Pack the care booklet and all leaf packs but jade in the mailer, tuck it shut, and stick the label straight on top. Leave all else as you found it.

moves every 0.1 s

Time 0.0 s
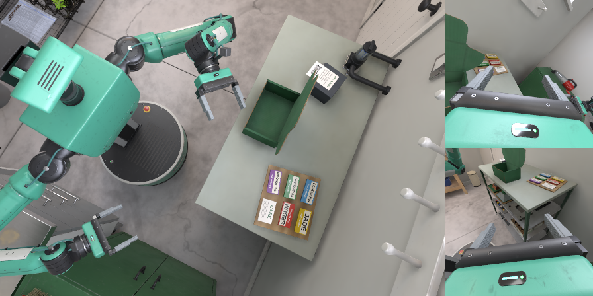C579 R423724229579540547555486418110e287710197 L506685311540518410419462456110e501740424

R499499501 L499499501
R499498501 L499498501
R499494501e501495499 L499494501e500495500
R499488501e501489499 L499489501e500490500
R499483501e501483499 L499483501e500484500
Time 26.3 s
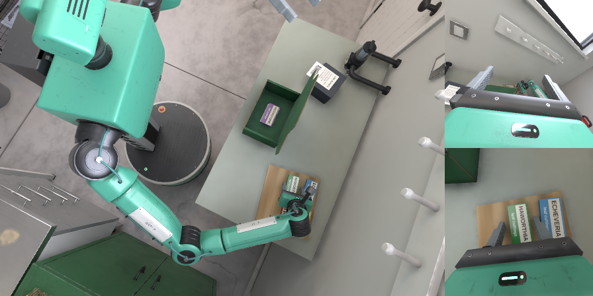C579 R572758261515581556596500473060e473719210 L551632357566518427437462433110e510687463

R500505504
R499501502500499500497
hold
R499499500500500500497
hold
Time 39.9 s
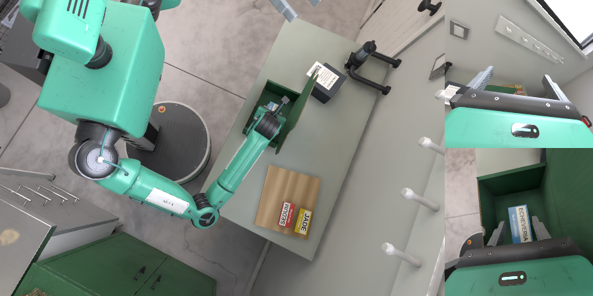C579 R551747336525580554590501456058e484730236 L551632357566518427437461433110e510687463

R480473476
R472479464
R469486452501499500500
R471493445
R478498439500498500500
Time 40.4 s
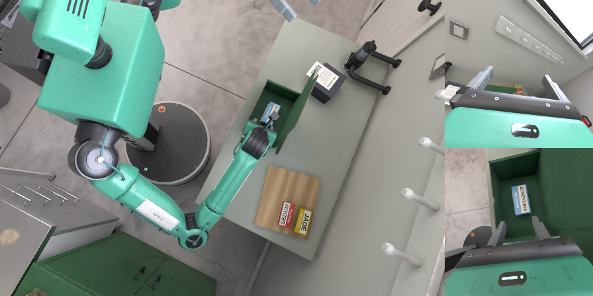C579 R539737316526580554590500457058e474727217 L551632357566518427437462433110e510687463

R486501436500497501500
R495503435500496501500
R502504436500495500500
R509505437499494500500
R513505437499495501503e483489484
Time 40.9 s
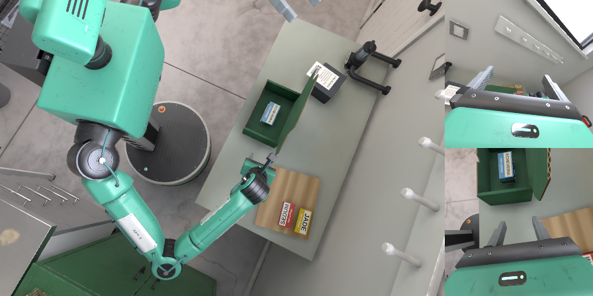C579 R539739283521581555593500464058e456719198 L551632357566518427437462433110e510687463

R518505438500495501500
R521506440500495500500
R524506441499496500500
R526506441499497500500
R528506444
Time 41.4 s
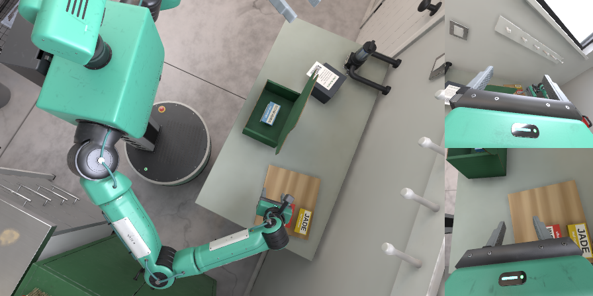C579 R551743251516581556596501472061e455714194 L551632357566518427437462433110e510687463

R529509447
R526513457
R522517469
R514519483
R508518494499500499500
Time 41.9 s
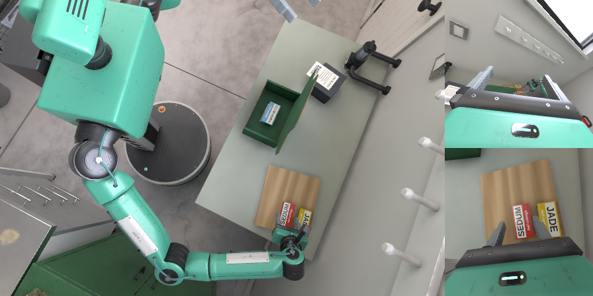C579 R564751231515581557596501472061e463713198 L551632357566518427437462433110e510687463

R503512500
R500504501
hold
hold
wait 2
R499499502
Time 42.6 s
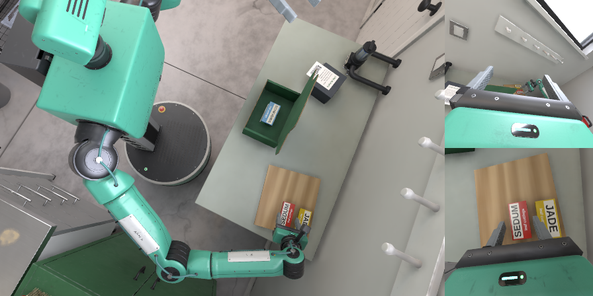C579 R565754231516581556596500472061e463714198 L551632357566518427437462433110e510687463

hold
hold
hold
R500504504
R500509507
R501512509
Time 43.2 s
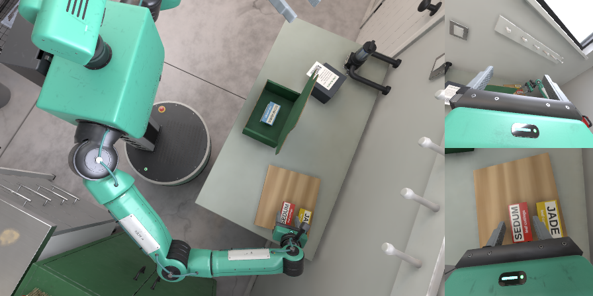C579 R565756233516581556596501472061e464715199 L551632357566518427437462433110e510687463

R501510508500500500497
R500505505
hold
R499499500
hold
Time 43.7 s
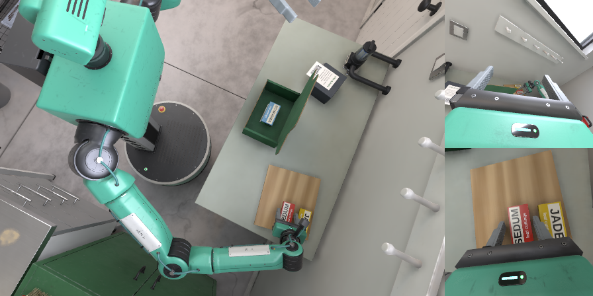C579 R566759235516581556596501472061e464716200 L551632357566518427437462433110e510687463

hold
R499499500500500500497
hold
R499499501500500500497
hold
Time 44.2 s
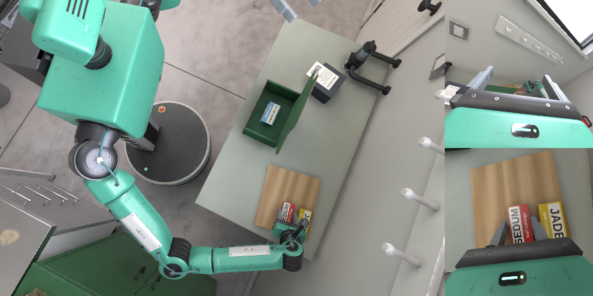C579 R566759235515581556596501472052e464716200 L551632357566518427437462433110e510687463

R499499500500500500497
hold
R499499500500500500497
hold
R499499500500500500497
hold
R499497501500500499497
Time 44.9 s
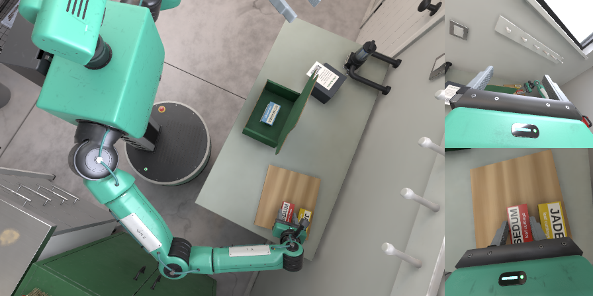C579 R566759235515581556596501473047e464716200 L551632357566518427437462433110e510687463

R498490502500500499497
R496483504500500500497
R489478514500501500500
R481477526500502500497
R471479541500502500500
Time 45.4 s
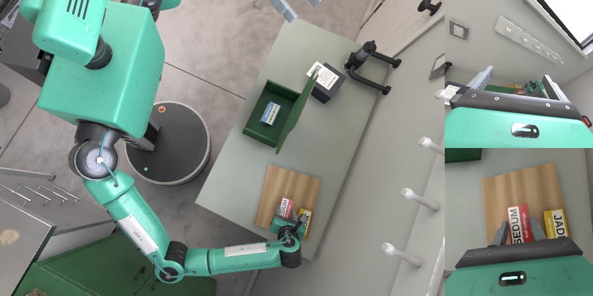C579 R562751240517581556596500471047e461715197 L551632357566518427437462433110e510687463

R465481551500503500500
R464483556500503500500
R465483558500504501500e491508500
R468483560501504501500
R471483562501504500500
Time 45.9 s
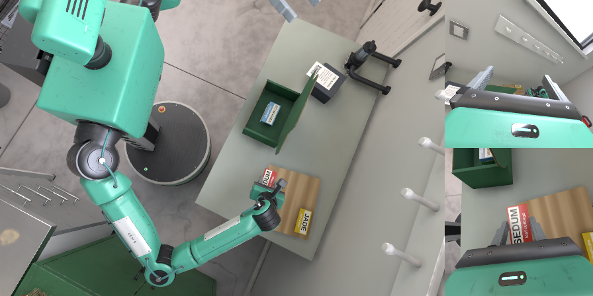C579 R544742269520581554594500465047e454718195 L551632357566518427437462433110e510687463

R476484563500504500500
R482486566500503500500
R492489567500503500500
R501492568500503500500
R512496566500502500500
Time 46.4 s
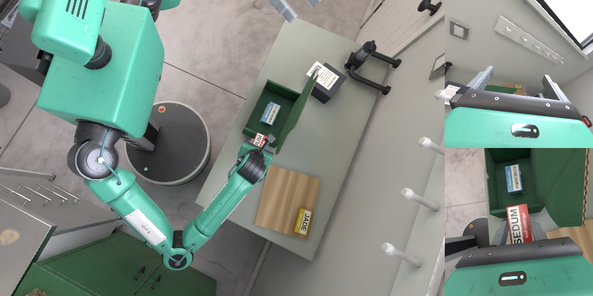C579 R536736303524582553591500458047e467723207 L551632357566518427437462433110e510687463

R522499564500502500500
R528503558
R529506552
R523508538
R516508525
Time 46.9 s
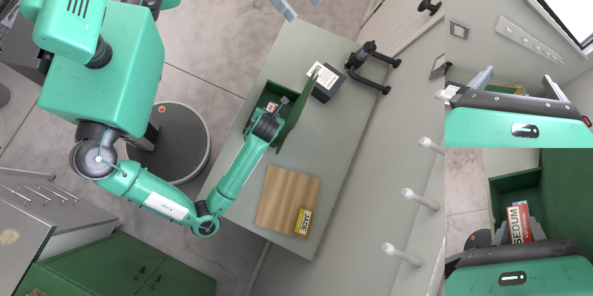C579 R549738332524582552590501457047e486725232 L551632357566518427437461433110e510687463

R508505511
hold
hold
hold
hold
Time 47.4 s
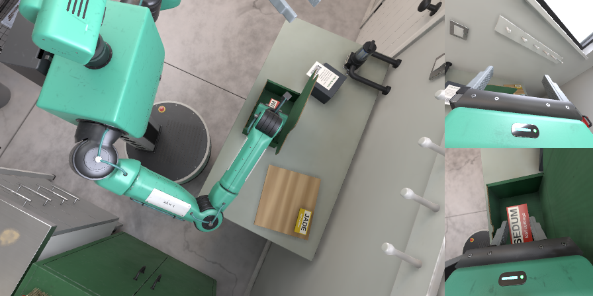C579 R551739336524582553590501457047e488725235 L551632357566518427437462433110e510687463

hold
R499499498
R499499497
hold
hold
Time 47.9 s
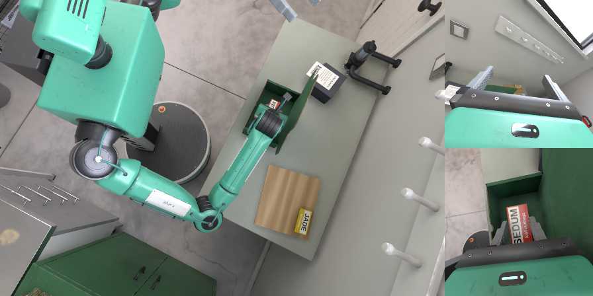C579 R551739335525581553590501457047e487725234 L551632357566518427437462433110e510687463

hold
R500507501
R501515503e496509506
R501521504
R501522503
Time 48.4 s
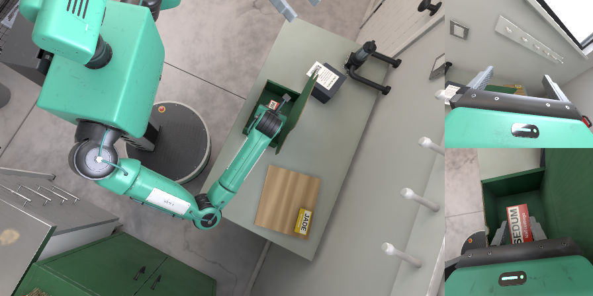C579 R552746337524582553590501457047e486728236 L551632357566518427437461433110e510687463

R500518501
R500512500500499499511
hold
R499501499500500500500
hold
R499498499
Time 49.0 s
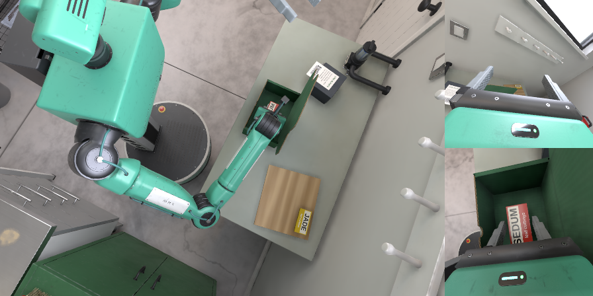C579 R552751337524581553591500457058e484730237 L551632357566518427437462433110e510687463

R498490499
R498480498
R495468494
R492459488501500499497
R486453478502500499500
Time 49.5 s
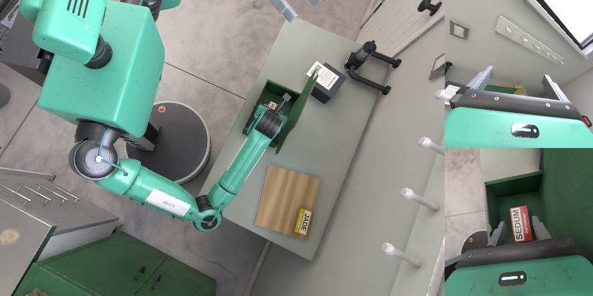C579 R551739334525581553590500457057e487725234 L551632357566518427437461433110e510687463

R481452468502500499497
R480453460502500499497
R483455455502500499497e487485467
R490457452502500499497e487485469
R497460451502500499497
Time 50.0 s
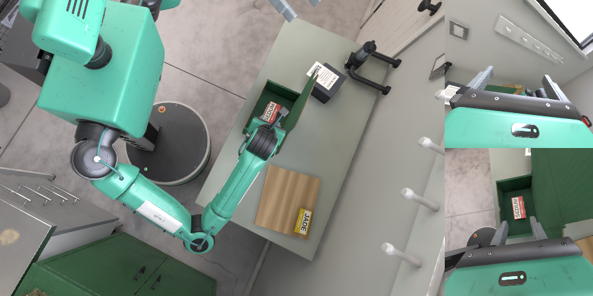C579 R543715314527579556590499457049e482717217 L551632357566518427437462433110e510687463

R506470456502500499497
R514480465501500499497
R518494479501500500497
R519505491501500500497
R519517503500500499497
